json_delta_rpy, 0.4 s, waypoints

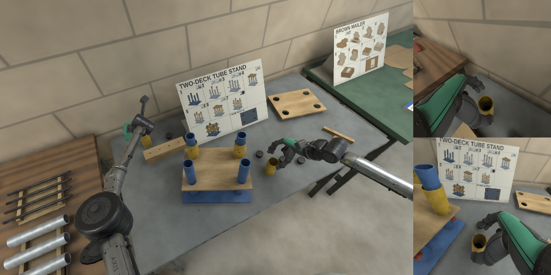R 595 -43 105, -16 45 -88, 98 21 -7, 62, tips 15 9 124, 24 85 126, 6 85 126, -10 41 66, -22 39 60. L 704 530 102, 46 -6 -89, -2 -100 5, 62, tips 15 -8 124, 24 -85 126, 7 -85 125, -10 -40 66, -21 -39 59. Base. Camera 173 163 770, 61 8 -79, 8 -100 -4

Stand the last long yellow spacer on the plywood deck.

{"right": {"position": {"x": 0.4, "y": -1.6, "z": -32.3}, "rotation": {"roll": 0.1, "pitch": -0.1, "yaw": -0.2}, "thumb": {"thumb_x": 0.1, "thumb_y": -0.3, "thumb_z": 0.0}, "index": {"index_x": 0.0, "index_y": 0.2, "index_z": 0.0}, "middle": {"middle_x": 0.0, "middle_y": 0.2, "middle_z": 0.0}, "ring": {"ring_x": 0.0, "ring_y": 0.1, "ring_z": 0.1}, "little": {"little_x": 0.2, "little_y": 0.0, "little_z": 0.0}}, "left": {"position": {"x": 0.7, "y": -1.8, "z": -28.0}, "rotation": {"roll": 0.0, "pitch": -0.1, "yaw": 0.0}, "thumb": {"thumb_x": -0.1, "thumb_y": 0.2, "thumb_z": 0.0}, "middle": {"middle_x": 0.0, "middle_y": -0.1, "middle_z": 0.0}, "ring": {"ring_x": 0.0, "ring_y": -0.1, "ring_z": 0.0}, "little": {"little_x": 0.2, "little_y": 0.1, "little_z": 0.0}}, "base": {"forward": 0.0, "left": -0.1, "turn_left": 0.0}}
